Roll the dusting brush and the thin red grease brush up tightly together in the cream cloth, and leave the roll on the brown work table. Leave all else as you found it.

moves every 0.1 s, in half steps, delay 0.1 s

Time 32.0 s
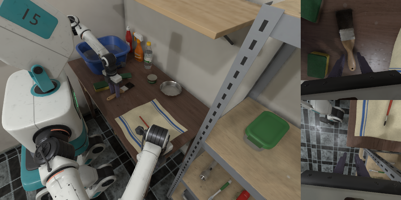C546 R511675312500600500581500558032e479622246 L450691437501600500575499434046e394597481

hold
L500500500500500500460
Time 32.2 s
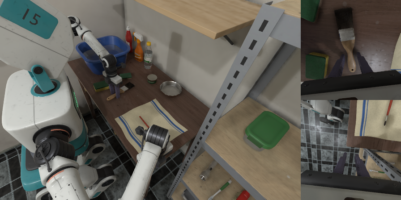C546 R511675312500600500581500558032e479622246 L450692437501600500575499434046e394598481

L500500500500500500460
L500500500500500500460
hold
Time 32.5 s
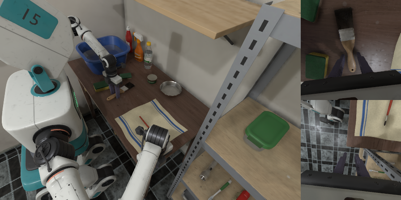C546 R511675312500600500581500558032e479622246 L450692437501600500575499434046e394598481

hold
L500500500500500500471
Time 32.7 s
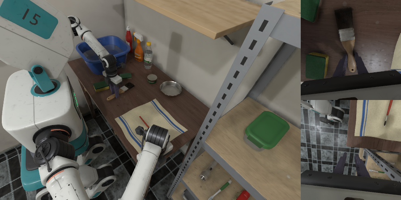C546 R511675312500600500581500558032e479622246 L450692437501600500575499434025e394598481

hold
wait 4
L505482494
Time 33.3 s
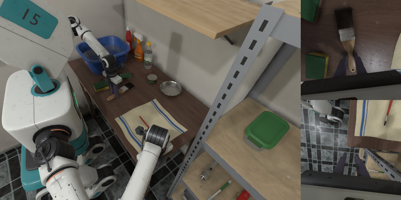C546 R511675312500600500581500558032e479622246 L450692437501600500575499434025e394598481

L514464485500504500500
L531456465504526499500
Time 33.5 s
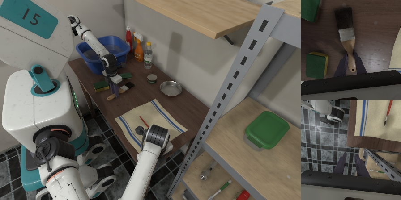C546 R511675313500600500581500558032e479622246 L450690436501600500575499433025e394597481

L548458447508550501500
L556466437513568501500
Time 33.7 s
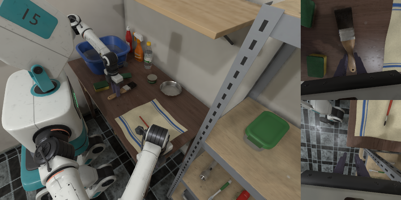C546 R511674313500600500581500558032e479622246 L455685432501600502565501424025e398595478

L559476435512578499500
L560482434510582497500e572488442
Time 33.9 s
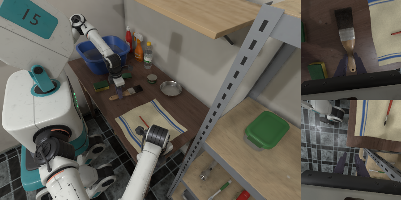C546 R511675312500600500581500558032e479622246 L461681424502600507541506409025e407592472

L562488432513582498500
L565494430513582498500
